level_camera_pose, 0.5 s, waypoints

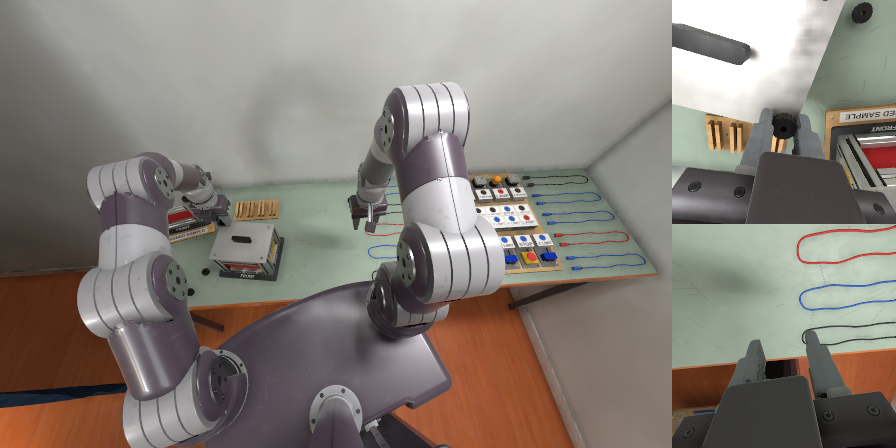R 86 680 389, -1 100 -1, 99 1 15, 44. L -374 737 427, 0 100 0, -100 0 -2, 25. Base. Camera 885, 0 87 49, 100 0 0
R522670347499600499599501515044 L406684357500600500400500498025 B500500500

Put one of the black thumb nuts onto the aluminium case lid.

R522670347500600499599500515044 L407684357500600500408500539015
